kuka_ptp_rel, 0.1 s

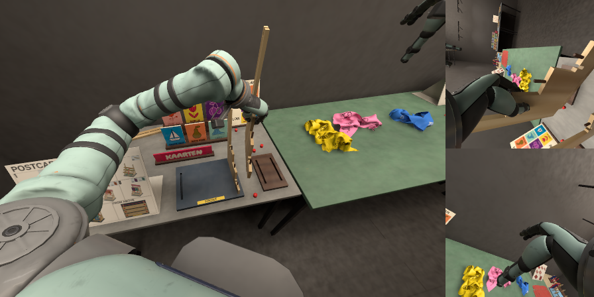R joints 139 74 -119 100 83 -50 82, 588 -245 566, 50 0 -87, 87 0 50, 81, tips 13 -10 103, 18 89 104, 3 90 105. L joints 69 45 -41 118 89 -94 22, 469 48 372, 48 13 -87, -26 97 0, 5, tips 12 -31 105, 20 -48 106, 5 -48 105. Torso joints 332. Base. Head 17 46. Camera 93 22 659, 63 21 -75, 30 -96 -2

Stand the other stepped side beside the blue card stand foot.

R: PTP_REL {A1 -0.08, A2 0.10, A3 -0.01, A4 -0.06, A5 -0.01, A6 0.14, A7 -0.16}
L: PTP_REL {A1 0.11, A2 -0.15, A3 -0.10, A4 -0.14, A5 -0.04, A6 -0.05, A7 0.05}
L: GRIP(0.0)
SET_base({forward -13.5, left 27.8, turn_left -1.43})
